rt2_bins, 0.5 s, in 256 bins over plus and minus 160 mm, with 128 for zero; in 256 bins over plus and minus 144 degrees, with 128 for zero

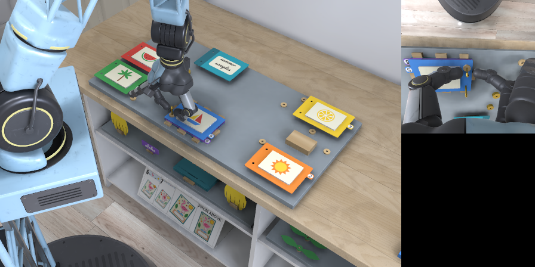R 403 209 43, -4 5 -100, -53 84 6, 20, tips 0 -23 158, 30 122 160, 0 21 160, -30 118 163. Camera 183 -741 973, 21 66 -72, 95 -31 0

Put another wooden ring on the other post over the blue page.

0 172 121 155 128 128 120 220 128 128 128 128 129 127 128 128 128 128 129 127
